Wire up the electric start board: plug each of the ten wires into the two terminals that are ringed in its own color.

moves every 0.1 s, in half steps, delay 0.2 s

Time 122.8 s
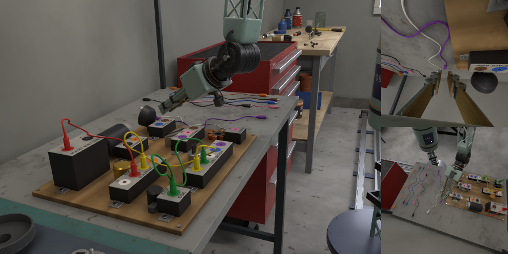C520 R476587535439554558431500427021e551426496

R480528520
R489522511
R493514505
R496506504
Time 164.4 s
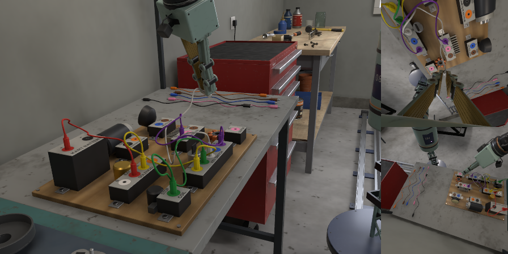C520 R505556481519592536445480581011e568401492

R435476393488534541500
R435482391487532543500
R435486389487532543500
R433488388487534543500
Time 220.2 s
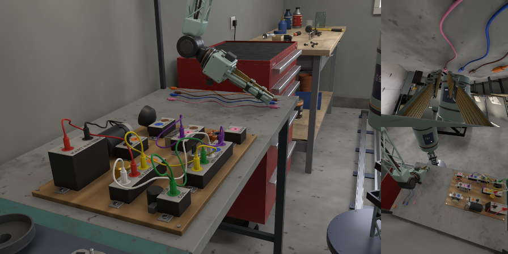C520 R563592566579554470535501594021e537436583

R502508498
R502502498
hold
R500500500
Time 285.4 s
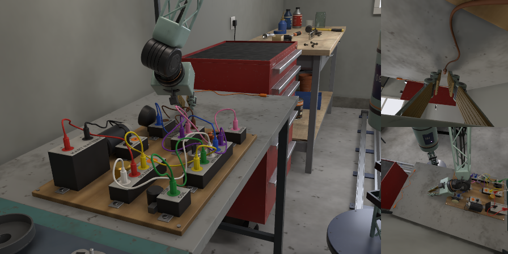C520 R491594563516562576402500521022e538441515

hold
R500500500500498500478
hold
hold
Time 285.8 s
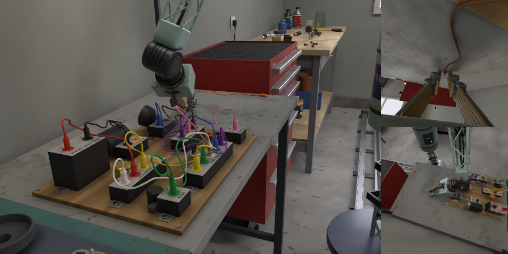C520 R491595564516562576402500521022e538442515

hold
hold
hold
hold
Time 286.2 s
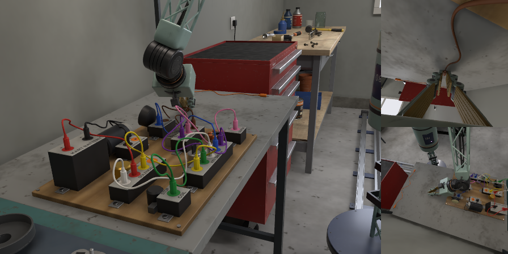C520 R491595564515562577402500520012e538442515

hold
R500488500
R502474498500502502500
R510454485500506516500
R521444470503512530500
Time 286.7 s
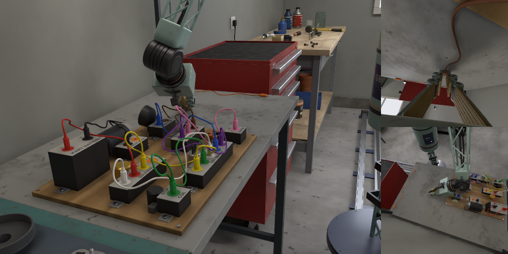C520 R491593564515562577402500520011e538441515

R529440453504516541500
R532448447503520545500
R530454445499522546500
R524458444497522546500
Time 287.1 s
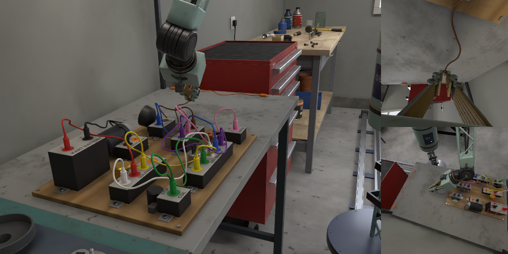C520 R495582557506564577407476527011e544428511

R516462443495522546500
R508464443493524546500
R502466444491524545500
R498468445489522545500
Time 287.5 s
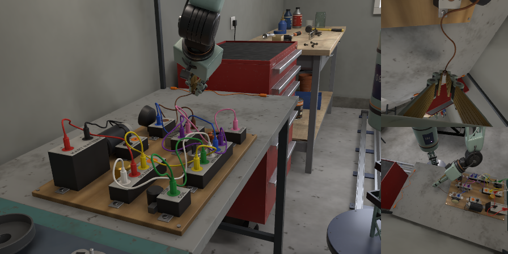C520 R500574545495566575426447541011e554415503

R494468445489522545500
R494470445487522545500
R492470447483522542500
R487470448481522542500
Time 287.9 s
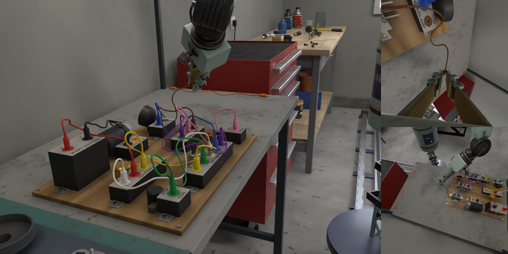C520 R500567533484568572455430556011e562406497

R487472450479522542500
R483472452479522542500
R481474452478524540500
R475472451476524540500
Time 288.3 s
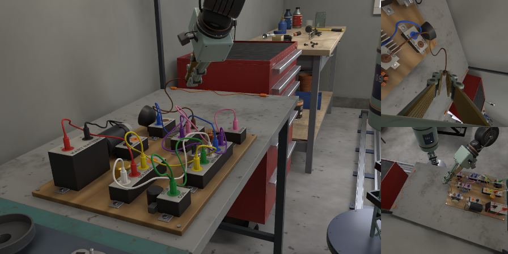C520 R497561523474570566488429570011e569399493

R471474455474524537500
R464478456472524537500
R456484461470524535500
R449492468468524535500
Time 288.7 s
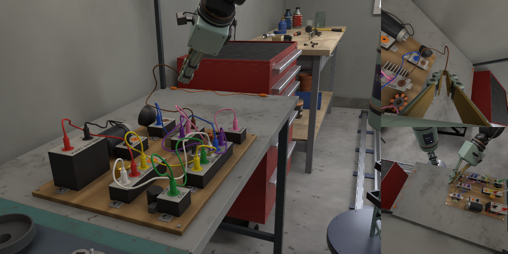C520 R492555513465572560520443580011e574394492

R450514477468524533500
R458540483466526533500
R471564491467524531500
R484574500469522527500
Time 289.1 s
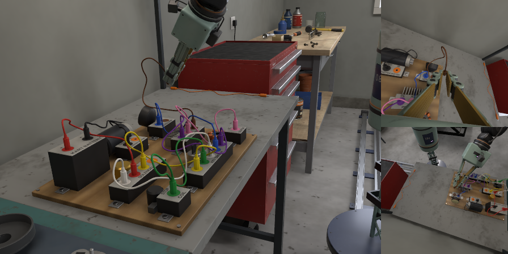C520 R482556506459575551547469583011e574393494

R496574504474518521500
R502566504478514514500
R504550502487508507500
R502532502
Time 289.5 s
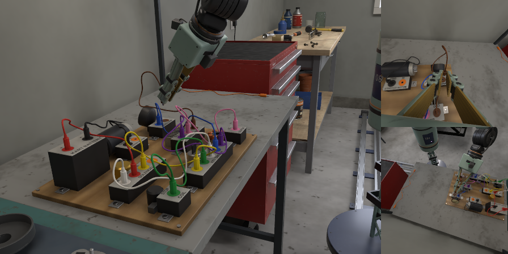C520 R479570506453577543563495577011e568400494

R502518502498500500500
R502508502
hold
R500500500
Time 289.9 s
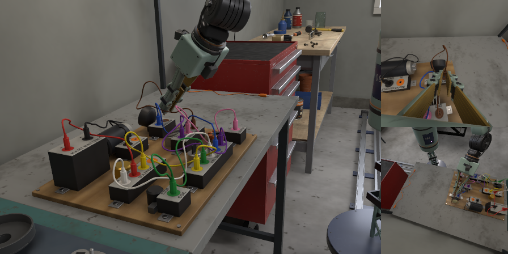C520 R479577506452577541565500576011e565404494

hold
hold
hold
R504510496
R507518495502500498500
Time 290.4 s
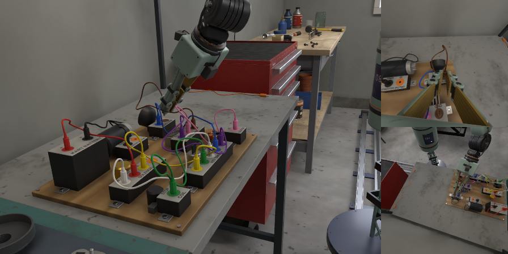C520 R479577506452578541565500576011e565404494

R502518496
R498510500
R498508504
R498508504
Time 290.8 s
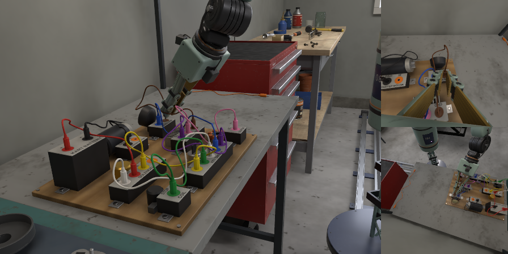C520 R480579506453577542565499576011e564407493

R498510502
R500510500
R500514500
R500516500
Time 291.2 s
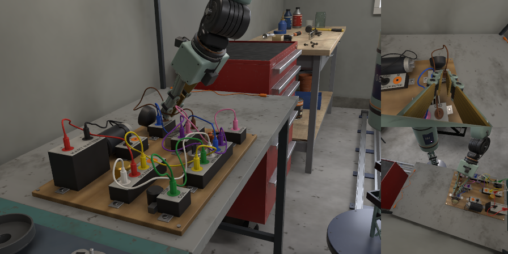C520 R479581506453578542565499576011e563408493

R500518500
R498518500
R500518500
R500520500
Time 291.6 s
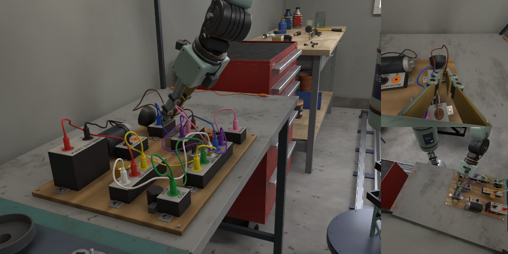C520 R479583506452577542565499576011e562410492

R500522500
R500520500
R500514500
R500506500
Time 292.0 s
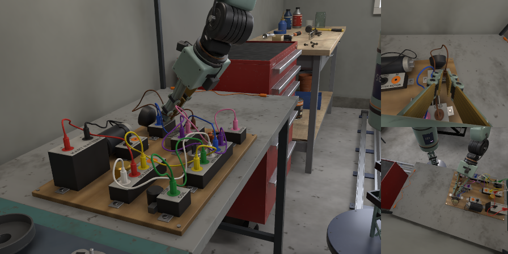C520 R479583506451576543565499576011e562411491

hold
hold
hold
R500502500498500498510
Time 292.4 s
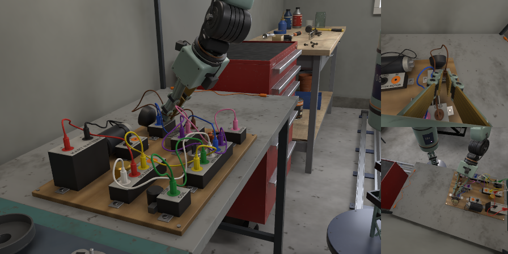C520 R479583506453577542565499576011e562410492

R500500498
hold
hold
hold
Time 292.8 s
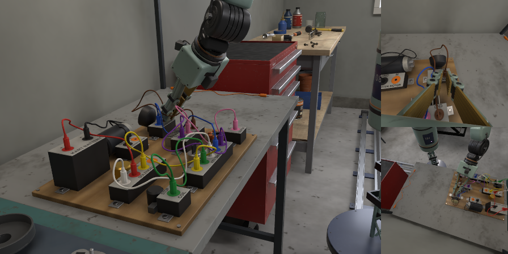C520 R479583506453578542565499576016e562410492

hold
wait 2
R504492496
R511478491
R522458480
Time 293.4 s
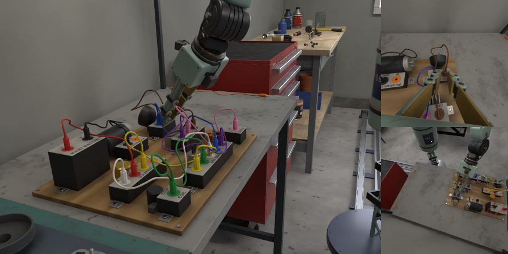C520 R479583506453578542565499576021e562409492

R533440473502500500500
R549418471506502497500
R564408481511506491500
R577420518520512480500
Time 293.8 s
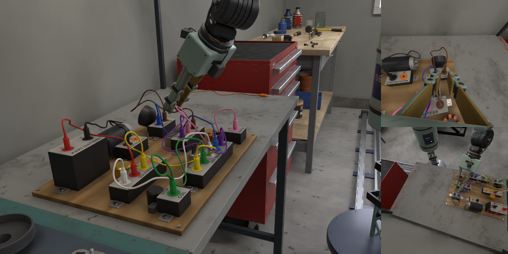C520 R484573502452577542565499576021e568402491

R580444559527516471500
R573476590528518461500
R563498603527520455500
R553512604521520452500
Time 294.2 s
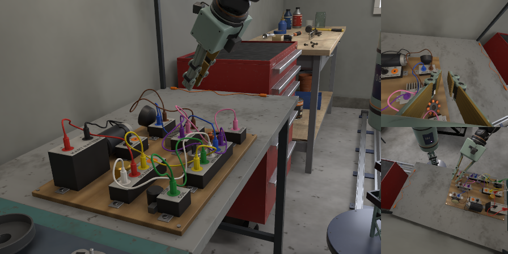C520 R500558508466576555568480570021e578391490

R550518600515520449500
R548516596509520449500
R545518591503520448500
R543518589495518449500
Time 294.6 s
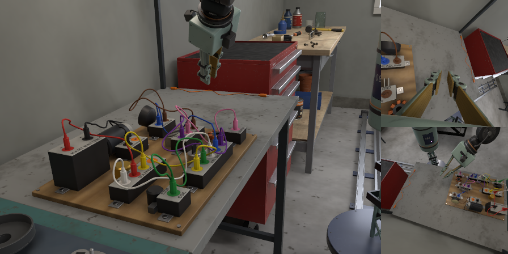C520 R511559528498575566564450558021e570395498

R541518589489518451500
R539518589483516452500
R537518584479516454500
R540516583472516457500
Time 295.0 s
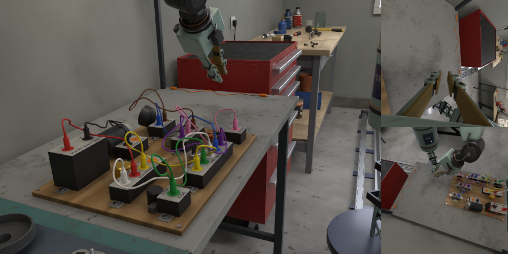C520 R520563547532573561549432555021e558403512

R538518582470516463500
R539520585465516466500
R540520583463514468500
R540520583459514472500
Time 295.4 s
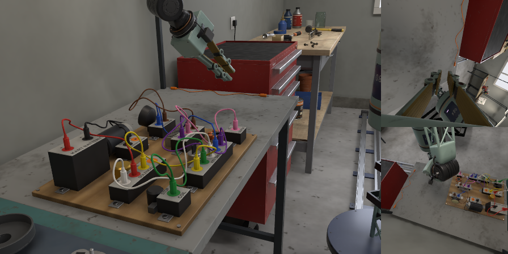C520 R528567564559570541535432565021e548411535

R540520583456514477500
R541520585454514481500
R543524585453514485500
R543528585453514489500
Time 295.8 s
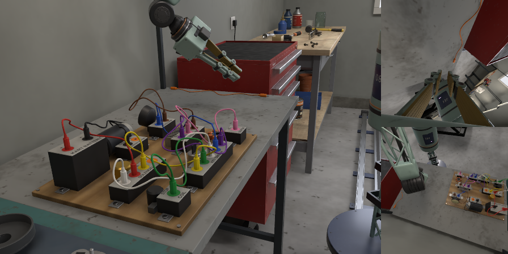C520 R536570581574566513531449580021e542418561

R547530585452514493500
R547532585454514499500
R550538580456514501500
R546536561464512502500
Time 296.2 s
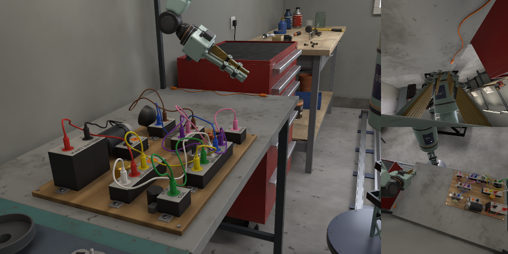C520 R546576599579560484537477590021e543427591

R536536540474508503500
R522528516488502503500
R514520503
R506512497502498500500
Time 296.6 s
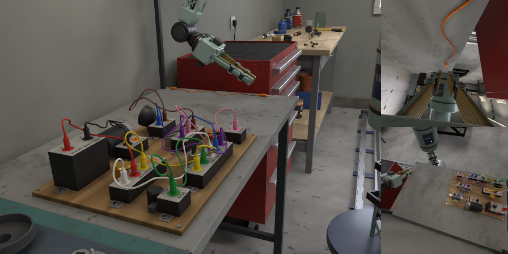C520 R554584610575554463544500590021e547436616

hold
hold
R500500500
hold
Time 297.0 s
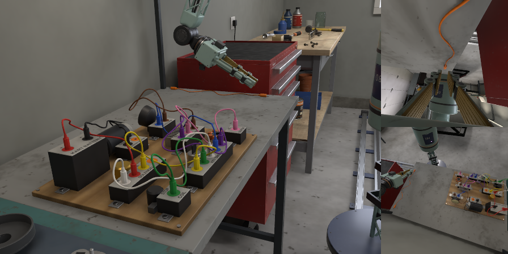C520 R555586610575554463544500590021e547439617

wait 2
R506504497
R515510494
R525520489
R532528485
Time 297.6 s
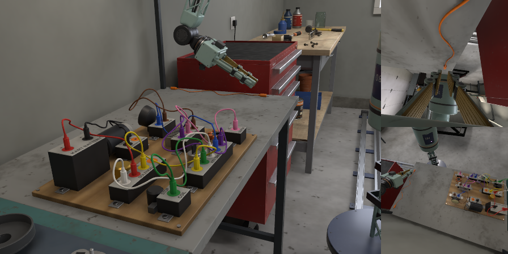C520 R556586610575554463544500590021e547438617

R530532485500502500500
R521530488
R513522493
R508514497
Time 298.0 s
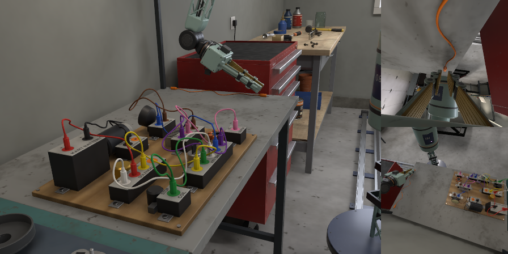C520 R562591607575554463544500590021e546440617

R504506498
hold
R500500500
R500500500500500500478
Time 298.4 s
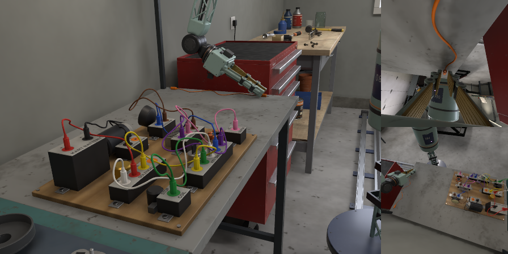C520 R564595606575554463544500590021e546442618

hold
hold
hold
hold
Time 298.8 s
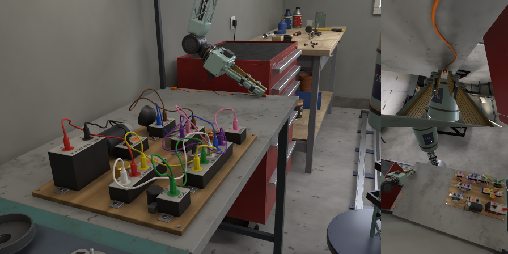C520 R564595606575554463545500590021e546442618

hold
hold
hold
R500490500
R498476496502498500500
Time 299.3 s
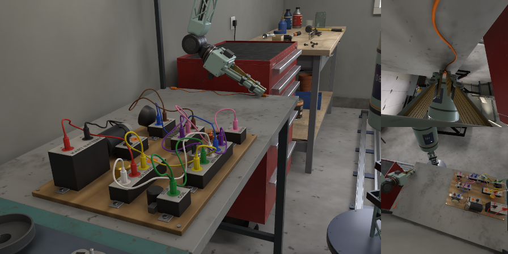C520 R564595606575554463545500590011e546442618

R490460477508496501500
R479450452516492502500
R464446422526486501500
R456448401532484501500
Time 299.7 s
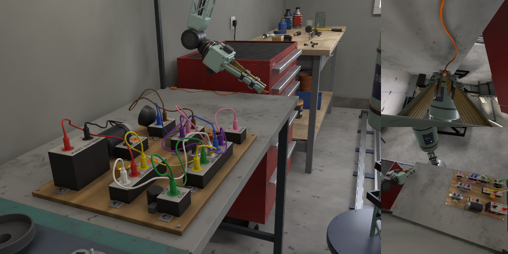C520 R563589603575556465543497590011e546437615

R455454391534484504500
R455458391533484508500
R455460393533486512500
R451462394533486514500
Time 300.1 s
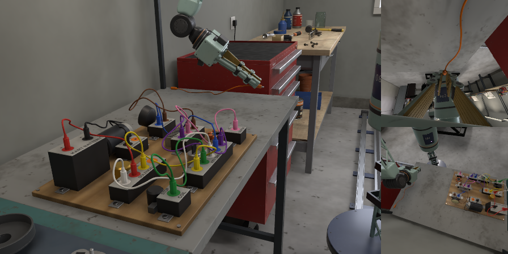C520 R554579583576564489533477591011e543422586

R449464396533486516500
R445466396534484520500
R443466395534484524500
R439466395531482529500
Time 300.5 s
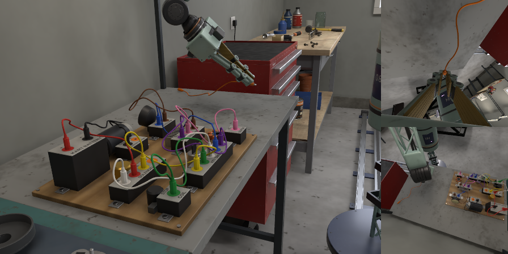C520 R544571561569571514527457586011e546411555

R437468395529482533500
R435468395526482537500
R433468394522482541500
R430468398520480542500
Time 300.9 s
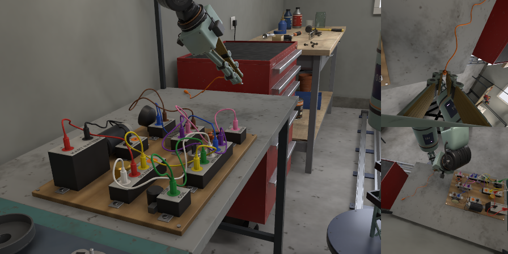C520 R531564539550577539527444578011e554404526

R430468398513478544500
R429468396509478547500
R428468398503478549500
R424468399497476548500
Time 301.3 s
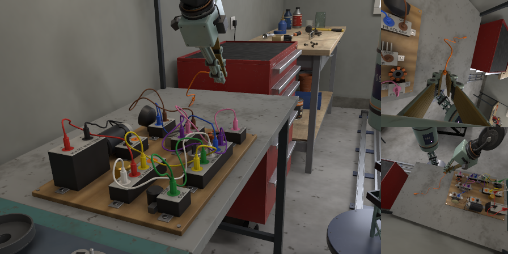C520 R516557517520582554533442574011e565397504

R418472405491476545500
R411472408485476543500
R404476417480476540500
R398478423476476536500
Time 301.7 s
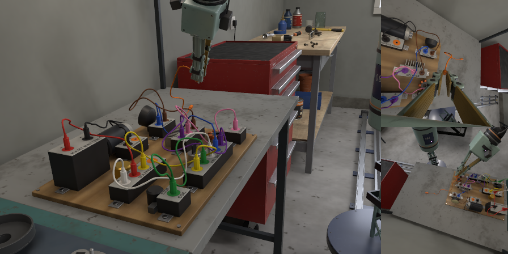C520 R500551496486583553539455581011e577391491

R391486430475476531500
R388498438473476527500
R397534451472476521500
R411568462472478517500
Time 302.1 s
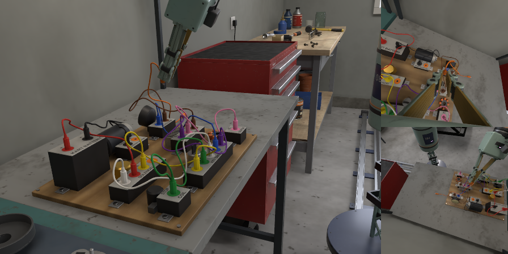C520 R479547479460584537534476591011e580388489

R440592480476480516500
R470596495481484512500
R493584505483488506500
R499572508488492503500
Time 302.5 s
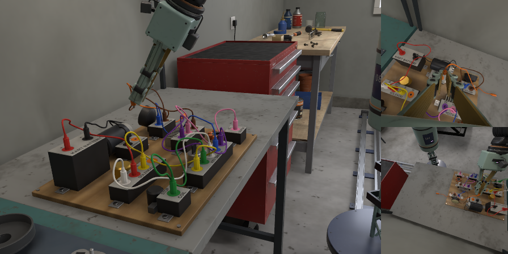C520 R463561472448584518523493597011e572396492

R501556510
R501536506496498500500
R500520504
R500512504
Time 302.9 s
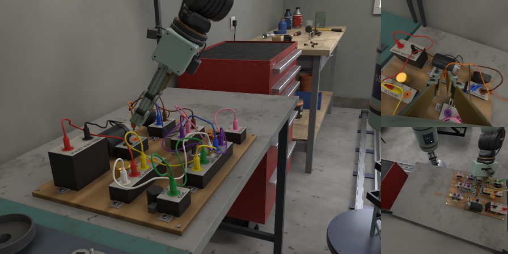C520 R463574472445583509519501598011e566404493

R500506502
hold
hold
hold
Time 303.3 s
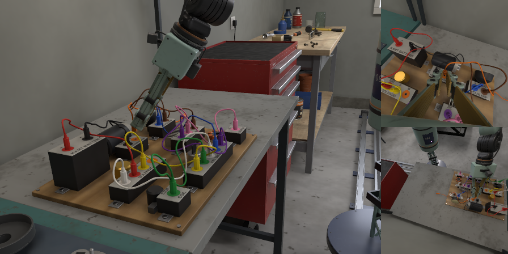C520 R463576473446583509518502598011e564405493

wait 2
R502510500
R506518501
R502518500502500502500
R498510502
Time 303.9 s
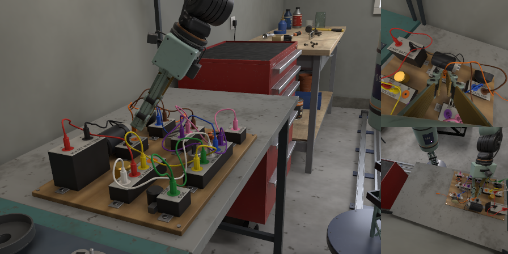C520 R463577473446584509519501598011e564406493

R496508502
R496510502
R498510500
R500510500
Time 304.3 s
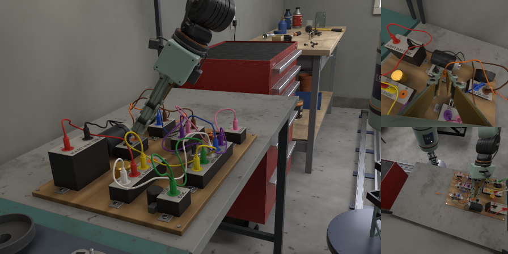C520 R463580473445583510519501598011e563408492

R500514500
R500516500
R500518500
R500518500
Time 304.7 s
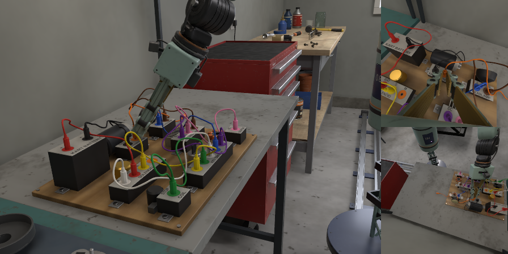C520 R463581473445583510519501598011e562409492

R500518500
R500520500
R500522500
R500520500
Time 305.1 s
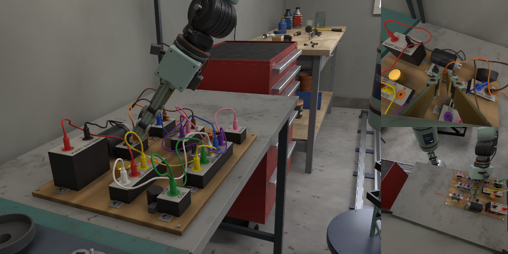C520 R463583473444582510519501598011e562411491

R500512500
R500506502
hold
R500506500
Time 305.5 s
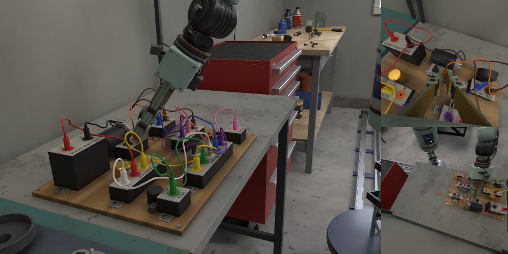C520 R463583473444582510519500598011e562411491

hold
hold
R500502500498498500510
R498500500
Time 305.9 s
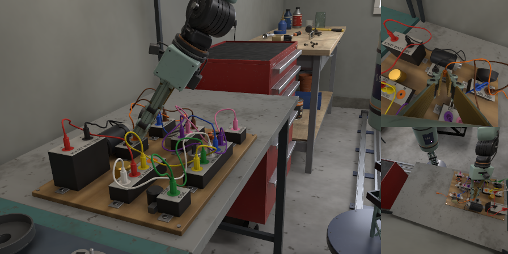C520 R463582473445583510519500598011e562410491

hold
hold
hold
hold
